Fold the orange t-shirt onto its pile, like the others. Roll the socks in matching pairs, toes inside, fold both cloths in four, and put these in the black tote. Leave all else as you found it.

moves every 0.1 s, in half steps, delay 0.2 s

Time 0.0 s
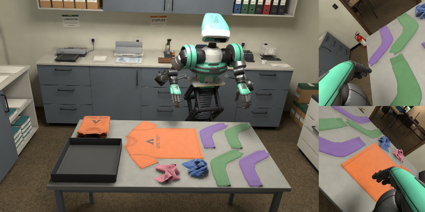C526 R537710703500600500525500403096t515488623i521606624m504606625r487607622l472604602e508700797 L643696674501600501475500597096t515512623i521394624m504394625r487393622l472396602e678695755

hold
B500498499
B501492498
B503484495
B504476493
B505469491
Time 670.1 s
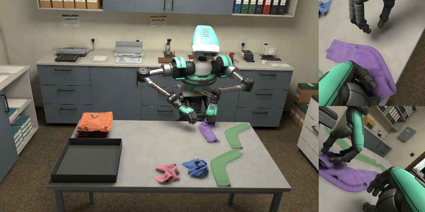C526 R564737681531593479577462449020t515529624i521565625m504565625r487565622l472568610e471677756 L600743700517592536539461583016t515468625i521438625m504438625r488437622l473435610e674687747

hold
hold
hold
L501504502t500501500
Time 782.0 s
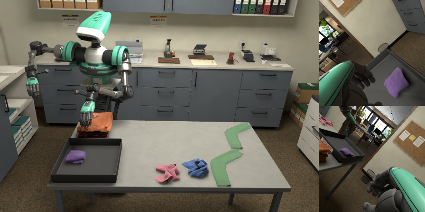C526 R292695682515593466538463415020t515529624i521565625m504565625r487565622l472568610e253642797 L393702606498598481511519597042t514481625i521425625m504425625r487425622l472423609e442694701

hold
hold
hold
hold
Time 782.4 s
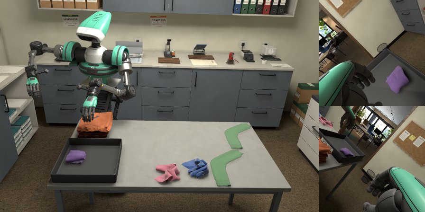C526 R292695682515593466538463415020t515529624i521565625m504565625r487565622l472568610e253642797 L395698609498598483513517598042t514481625i521425625m504425625r487425622l472423609e446693701

B500504502
B499509506
B497516510
B496522514
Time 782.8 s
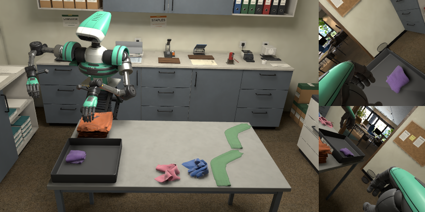C526 R294695681516593466538463415020t515529624i521565625m504565625r487565622l472568610e255642796 L397698609499598483512517598042t515481625i521425625m504425625r487425622l472423609e448693701

B496529518
B495534521
B493539524
B492544528
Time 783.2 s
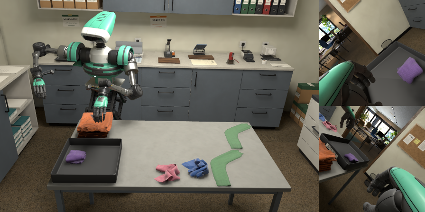C526 R308695677517593467542463417020t515529624i521565625m504565625r487565622l472568610e262642791 L415698609499598483508517598042t514481624i521425625m504425625r487425622l472423609e459693703

B492548531
B492551533
B491554534
B490557536
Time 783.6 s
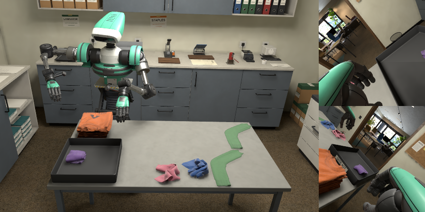C526 R336695670520593468549463421020t515529624i521565625m504565625r487565622l472568610e280642780 L449698612501598483499517598042t514481625i521425625m504425625r487425622l472423609e483693709

B489558537
B489559537
B490559537
B490558536
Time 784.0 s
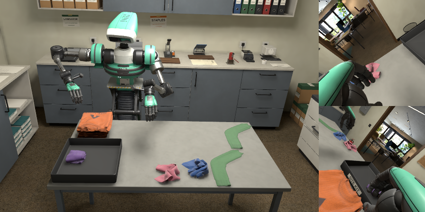C526 R373695664523593471557463427020t515529624i521565625m504565625r487565622l472568610e305642769 L491698619503598483489517598042t514481624i521425625m504425625r487425622l472423609e514693719

B490556536
B491554534
B492551532
B492547530
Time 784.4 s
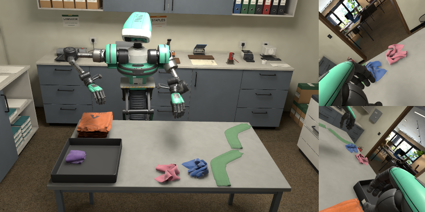C526 R415695663526593474566463434020t515529624i521565625m504565625r487565622l472568610e338642758 L538698633504598483477517596042t514481625i521425625m504425625r487425622l472423609e552693737

B492543528
B494538524
B495533520
B496527517
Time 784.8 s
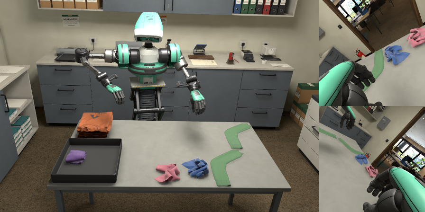C526 R444695666528593476571463440020t515529624i521565625m504565625r487565622l472568610e358642753 L568698645506598484469517593042t514481625i521425625m504425625r487425622l472423609e574693750

B497521514
B498514510
B499508505
B500504501
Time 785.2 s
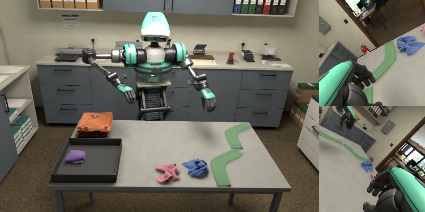C526 R458695668529593477574463443020t515529624i521565625m504565625r487565622l472568610e369642751 L583698653506598484465517592042t514481625i521425625m504425625r487425622l472423609e584693758

B502507500
B505515500
B508525500
B511534499
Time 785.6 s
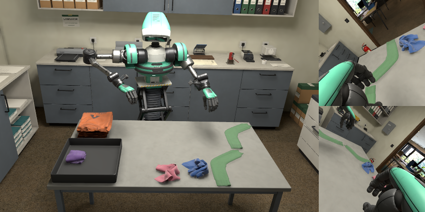C526 R459695668530593477573463443020t515529624i521565625m504565625r487565622l472568610e371642751 L585697653507598484465518592042t515481625i521425625m504425625r487425622l472423609e586693758

B514541499
B516548499
B518553499
B520558499
